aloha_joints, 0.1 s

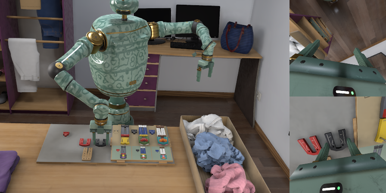R joints 56 74 -87 102 90 -70 95, 362 -425 25, 0 -1 -100, 67 74 -1, 56. L joints 107 61 -108 105 124 -98 73, 456 326 239, 0 0 -100, 0 100 0, 110. Torso joints 381. Base. Camera 1563 -1374 1042, -62 65 -43, 71 71 6
[1.863, 1.056, -1.878, 1.827, 2.156, -1.706, 1.272, 1.00, 0.980, 1.283, -1.513, 1.772, 1.566, -1.223, 1.650, 0.51, 0.381, 0.000, 0.000, 0.000]

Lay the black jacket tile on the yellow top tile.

[1.864, 1.057, -1.878, 1.828, 2.156, -1.706, 1.272, 1.00, 1.004, 1.307, -1.501, 1.808, 1.594, -1.266, 1.667, 0.47, 0.381, 0.000, 0.000, 0.000]
